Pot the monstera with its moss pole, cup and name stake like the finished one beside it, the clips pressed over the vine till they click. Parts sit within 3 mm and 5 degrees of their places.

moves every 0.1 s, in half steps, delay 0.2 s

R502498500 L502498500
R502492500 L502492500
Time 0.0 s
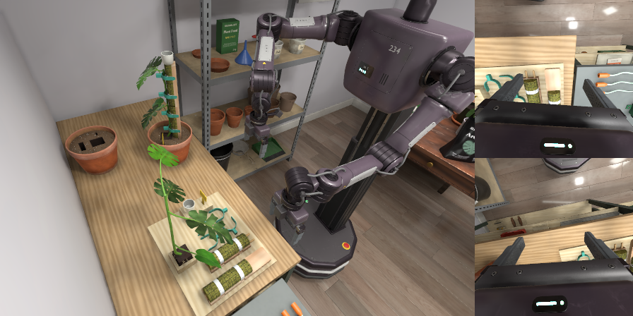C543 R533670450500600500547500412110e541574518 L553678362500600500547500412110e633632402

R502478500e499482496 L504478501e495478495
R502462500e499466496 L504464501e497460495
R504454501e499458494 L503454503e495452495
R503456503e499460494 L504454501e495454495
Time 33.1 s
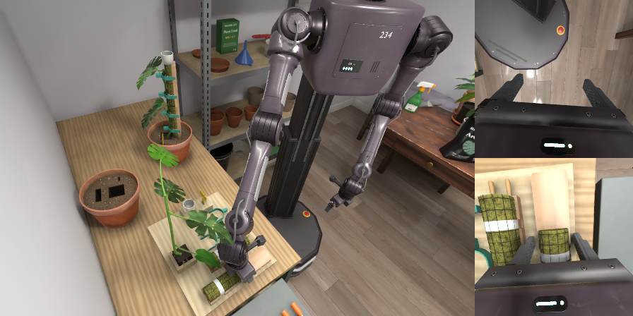C543 R524717343522596517560501420069e534612405 L646751445507596527583480551110e668628480

R503496505
hold
hold
hold
hold
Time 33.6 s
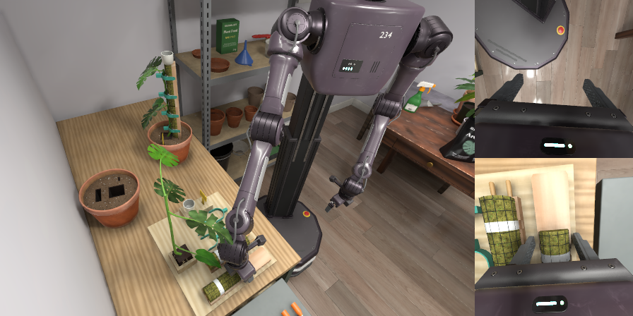C543 R525717344522596517560501420069e535613406 L646751445507596527583480551110e668628480

R502498502498500500460
R502498502498500500460
R503498505500500500460
hold
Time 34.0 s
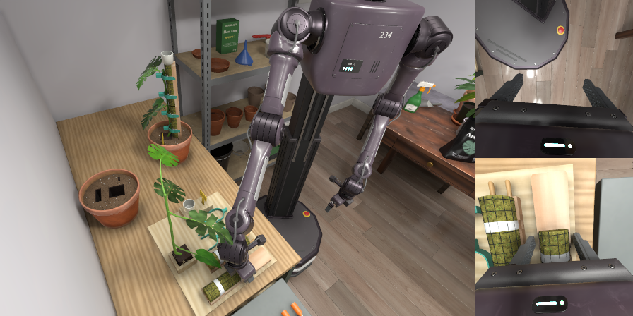C543 R525717343522596516560500420069e535613407 L646751445507596527583480551110e668628480

R502496502500500500460
R502496502500500500490
R502496502500500500490
R501496504500500500490
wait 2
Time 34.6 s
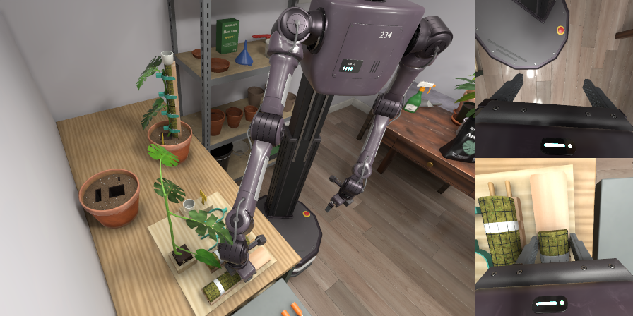C543 R525717343522596517560500420055e535613407 L646751445507596527583480551110e668628480

R502496502
hold
hold
R516484514
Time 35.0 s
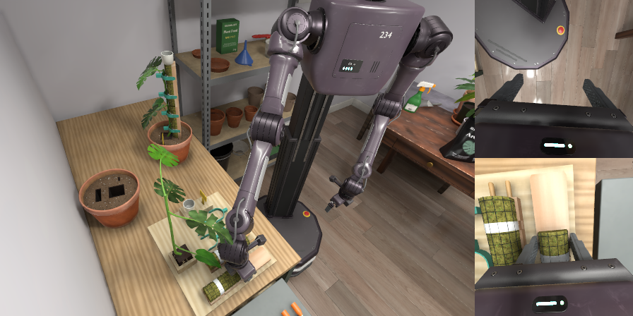C543 R525717344522596517560500420055e535613407 L646751445507596527583480551110e668628480

R529470525
R535460536503502503500
R534450542507506508500
R523444554511510515500
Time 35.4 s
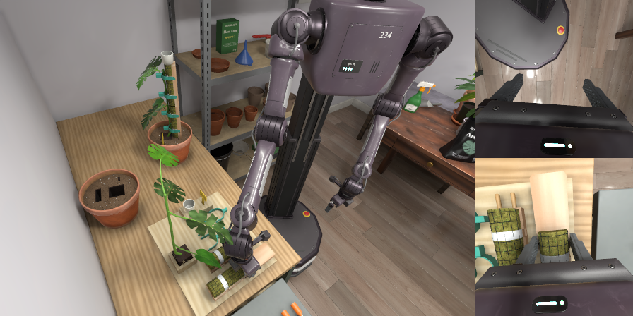C543 R529711348521596517559501420055e542621418 L646751445507596527583480551110e668628480

R512440566516512522500
R502442578513510527500
R493448589506508528500
R486458595498506526500
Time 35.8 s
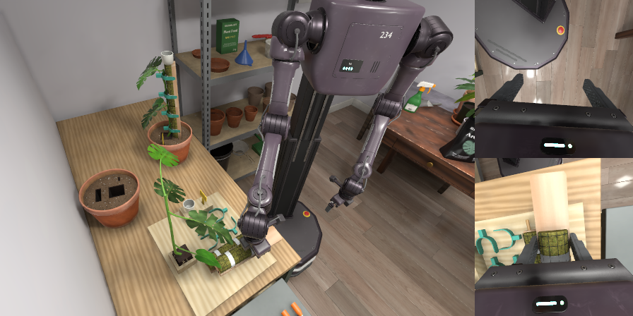C543 R533699362507597524551517416055e545628436 L647751445507596527583480551110e668628480

R478466595492502527500
R468472593486500526500
R459476587481498522500
R449478583477496522500
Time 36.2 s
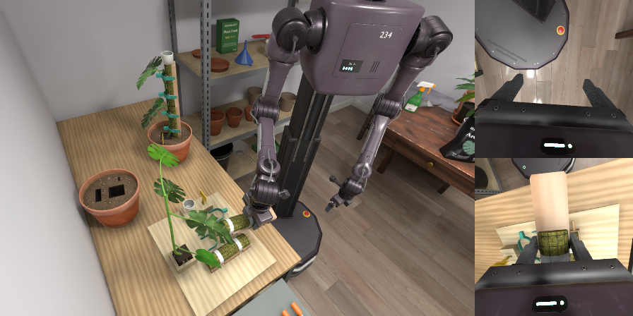C543 R528691383488598518545522413055e537629463 L646751445507596527583480551110e668628480

R442478578475496521500
R434478570472498518500
R425478562470498516500
R417474552470498516500
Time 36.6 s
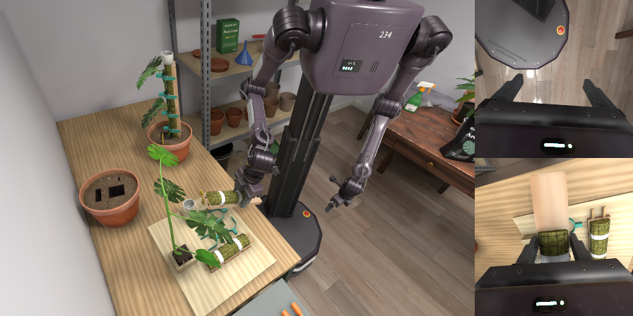C543 R515687400473596499544511411055e527618489 L646751445507596527583480551110e668628480

R411472542470500516500
R406470529470500514500
R402466520471500512500e554480532
R403464512473502511500e530490515
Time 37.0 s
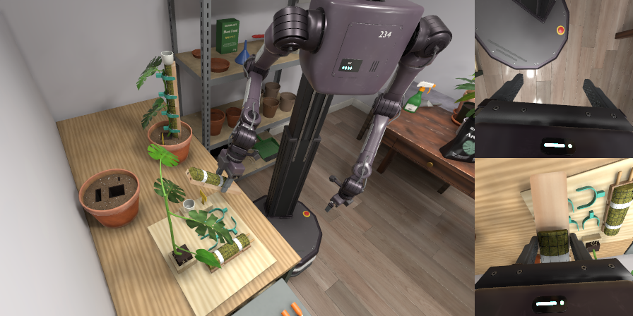C543 R498682408465591479545497411055e531609504 L646751445507596527583480551110e668628480

R403466504476504509500e508500500
R401464495478506508500e490508490
R402462489480506506500e475512482
R404460481482506506500e464516476
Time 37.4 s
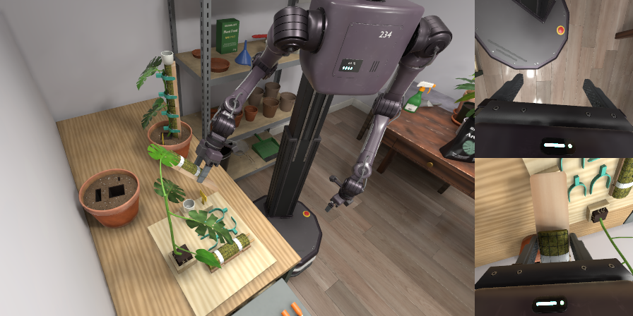C543 R473673410457582461543481412055e538607507 L646751445507596527583480551110e668628480

R407458478485506505500e457516472
R409456474485506505500e452516467
R410456471487506505500e448514464
R411456467489508504500e443512459
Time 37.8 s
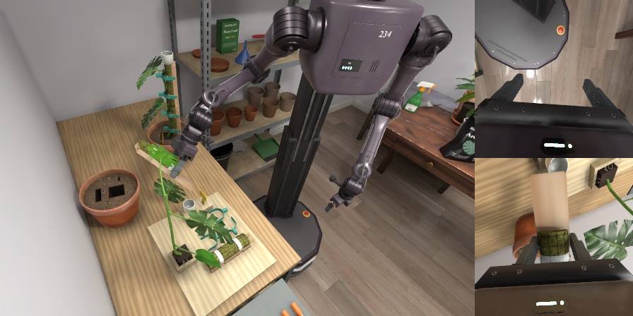C543 R454666405453575454540472413055e532610503 L646751445507596527583480551110e668628480

R413456465491508502500
R418458464491508502500
R422458465491508504500
R438464472493506503500
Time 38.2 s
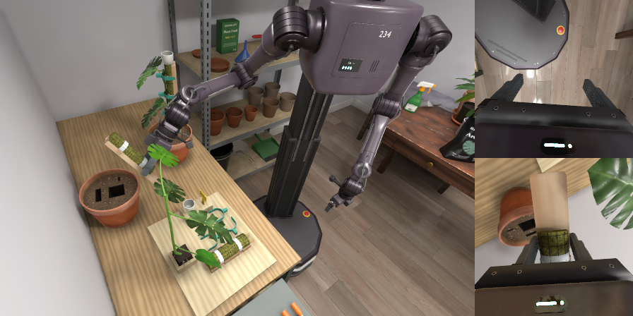C543 R433657397449571451536465413055e519612493 L646751445507596527583480551110e668628480

R457474481498504502500
R477484491
R496492499498500502500
hold
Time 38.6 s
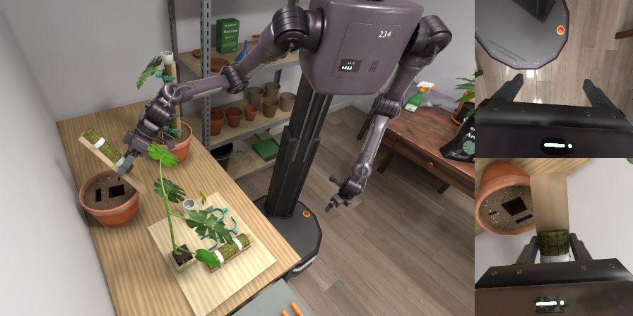C543 R420651390447568450533463413055e509612483 L646751445507596527583480551110e668628480

R503496505500500502500
R502496502
hold
hold
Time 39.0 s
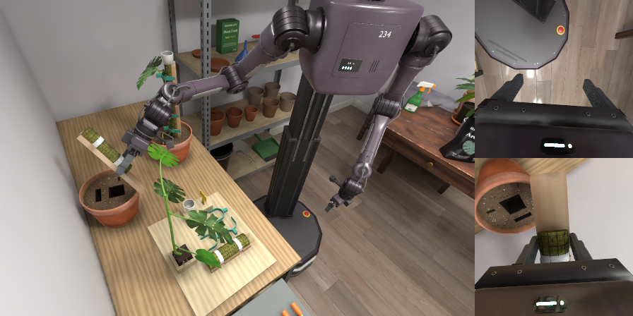C543 R420650391446568450533462414055e509613483 L646751445507596527583480551110e668628480

hold
hold
R504496501
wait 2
R502498502
hold
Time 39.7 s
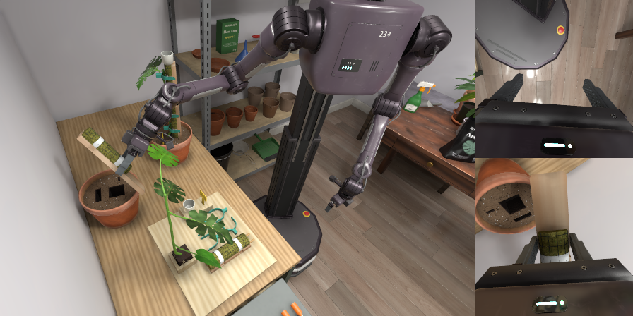C543 R421650390446568450533462414055e509613483 L646751445507596527583480551110e668628480

R494494501501502504500
R477490501504504511500
R461488500508506518500e478486499
R449488501511508525500e471480500
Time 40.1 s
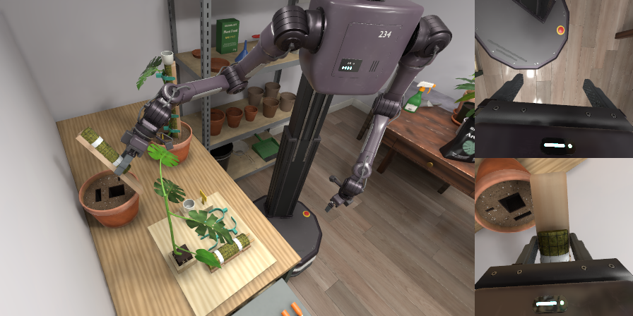C543 R418650390443566451533465413055e508612483 L646751445507596527583480551110e668628480

R444488502510506531500
R446492503509506533500
R450498506509506533500
R455502509507504532500
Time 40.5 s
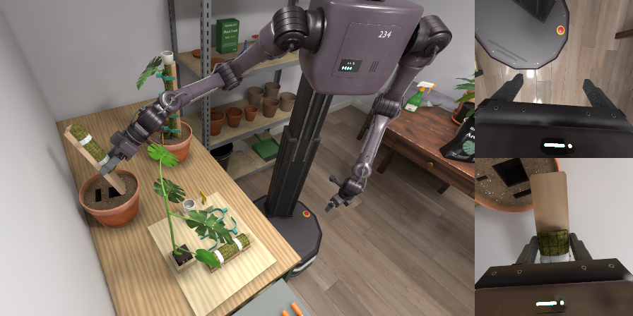C543 R407649390430558459535477409055e503609483 L646751445507596527583480551110e668628480

R459506512507502532500
R462512514507500534500
R470518514503500531500
R481524512503500525500e491504476
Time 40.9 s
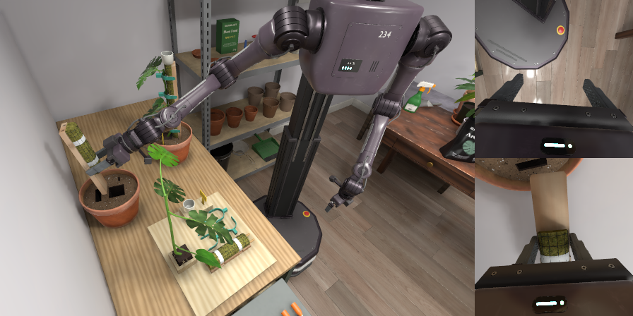C543 R396650391416541464536492407055e498606480 L646751445507596527583480551110e668628480

R488528510503500517500
R494530507500500508500
R501530504
R505526503
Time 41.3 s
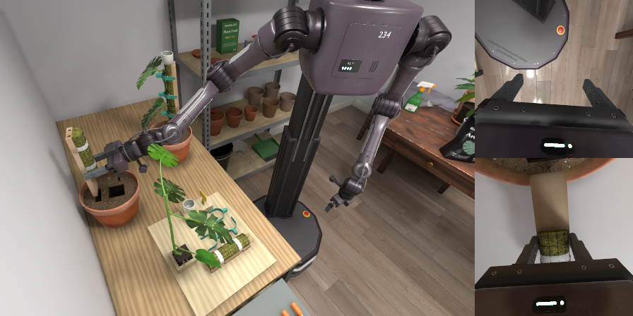C543 R392656393411527464537500407055e497607475 L646751445507596527583480551110e668628480

R503518503
R503518503
R502512502
R502504502
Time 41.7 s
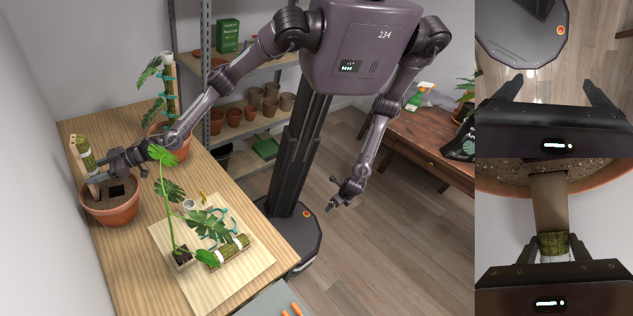C543 R392663393411527464537500407055e498610470 L646751445507596527583480551110e668628480

hold
hold
hold
hold
hold
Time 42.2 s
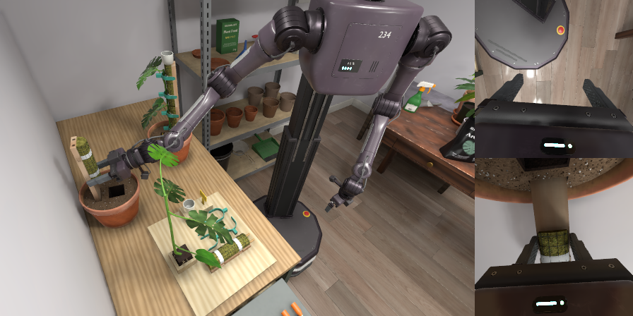C543 R392664393411527464537500407055e498610470 L646751445507596527583480551110e668628480

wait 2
R499510504
R499526504
R502534502
R502534502
R502532502
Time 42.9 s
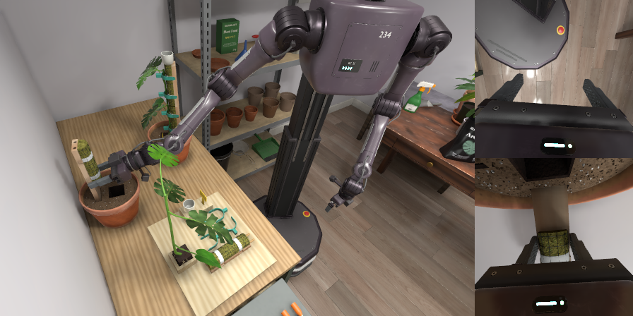C543 R392669394411527464537499407055e499612466 L646751445507596527583480551110e668628480

R502530502
R502532502
R502532502
R502530502
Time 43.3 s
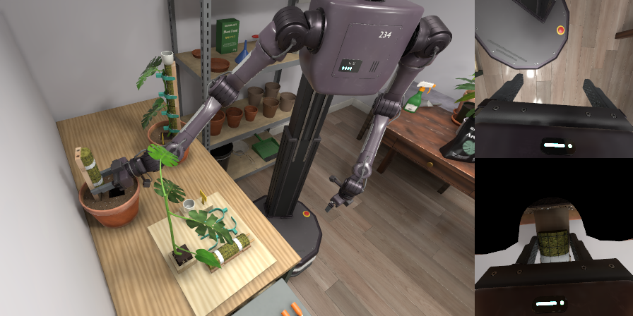C543 R392677393411527464537499407055e500614459 L646751445507596527583480551110e668628480

R502530502
R500518502500500498500
hold
hold
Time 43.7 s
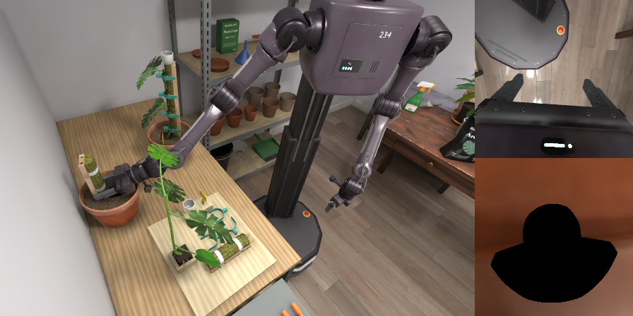C543 R392683393411526464537500407055e501615452 L646751445507596527583480551110e668628480

R500500502500500498518
hold
hold
hold
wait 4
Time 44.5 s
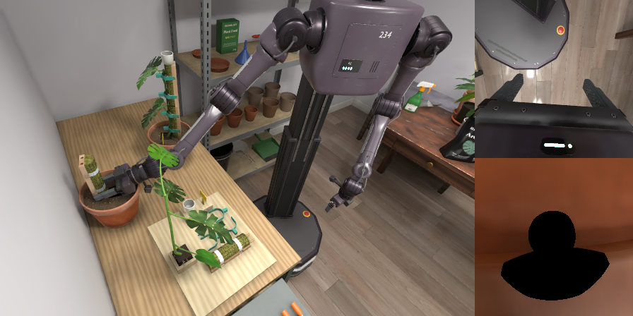C543 R392683393411526464537500407055e502615451 L646751445507596527583480551110e668628480

hold
hold
hold
hold
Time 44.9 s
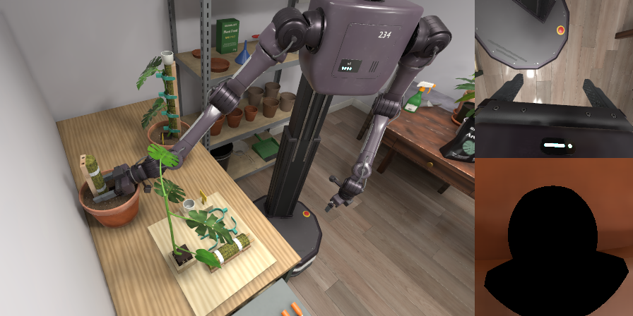C543 R391683393411527464537500407073e501615451 L646751445507596527583480551110e668628480

hold
R503500503
hold
hold
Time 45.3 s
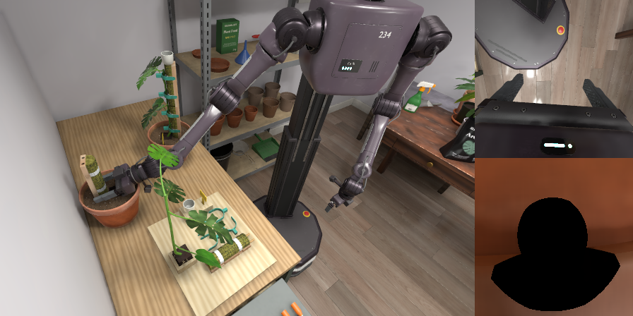C543 R392683394411527464537500407073e501615451 L646751445507596527583480551110e668628480

hold
R524488511
R549482521
R562478528
R564474526500498500500e516492579
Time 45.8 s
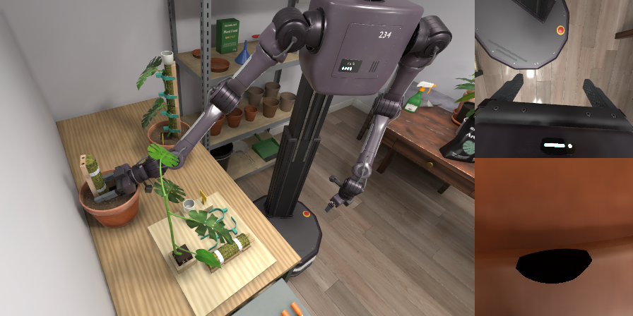C543 R394683394411527464538500407073e502616455 L646751445507596527583480551110e668628480

R568474525500494498500e513482583
R575474522503488497500
R586478516508484490500
R596484508512480484500
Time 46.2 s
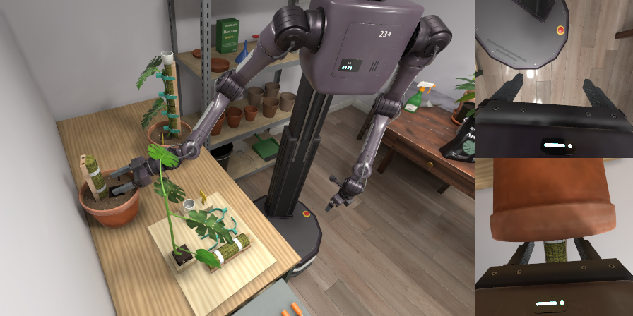C543 R408678400412528462539500408073e506614475 L647751445507596527583480551110e668628480

R602494499513482478500
R606506492515486477500e504464548
R606514484518488475500
R603522479520488474500
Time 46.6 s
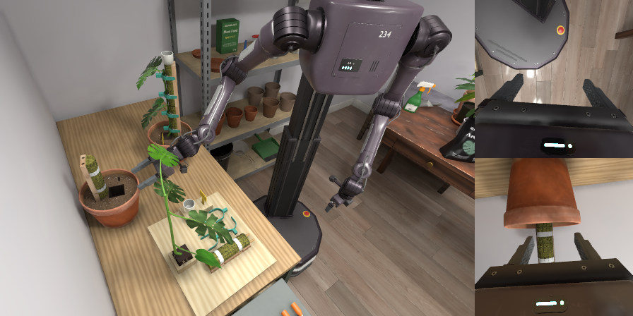C543 R429675402422542455551502414073e509606494 L646751445507596527583480551110e668628480

R601524477520490474500
R602526475520494474500e503506497
R602528473520496474500e503516486
R600530470520496472500e510526480
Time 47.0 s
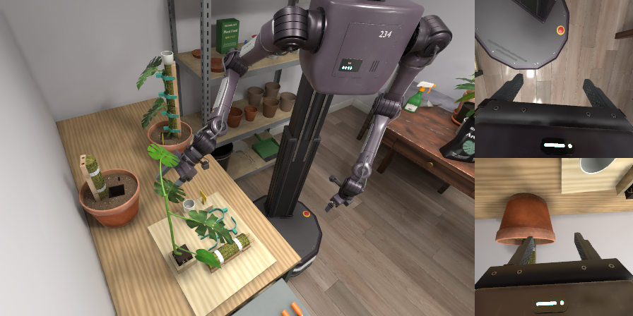C543 R451679399436563456558503419073e510603498 L646751445507596527583480551110e668628480

R598532470520496472500
R597532470518496471500
R597532470518498471500
R597532468520500472500
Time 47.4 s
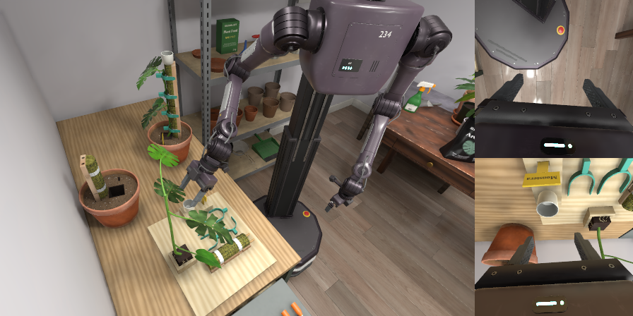C543 R476687391454583468562503421073e514611492 L646751445507596527583480551110e668628480

R595532465520500472500
R595532465520500472500
R594530463520500472500
R592528462518500471500
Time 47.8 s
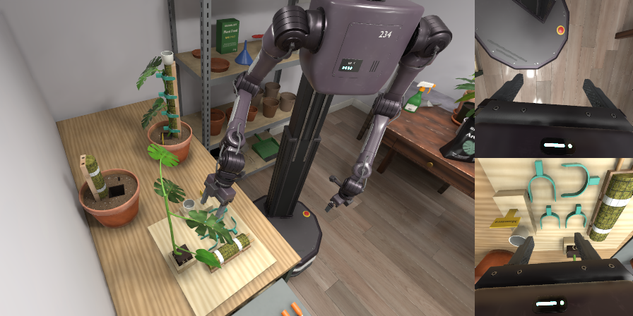C543 R495694385471593479563502422073e524620483 L646751445507596527583480551110e668628480

R590526460518502471500
R586522461518502473500
R568516470515502479500
R547510479511502486500
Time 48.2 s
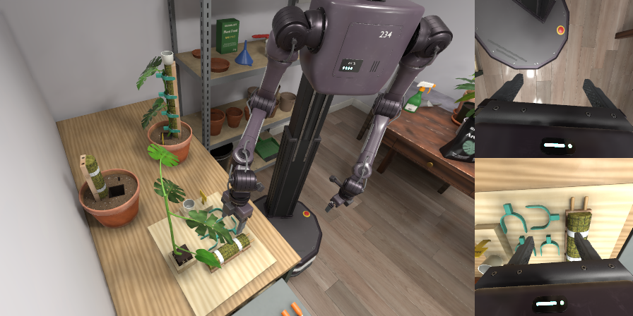C543 R516701376492600495562501422073e539629465 L646751445507596527583480551110e668628480

R522502491
R507498497500500498500
R500498502
hold
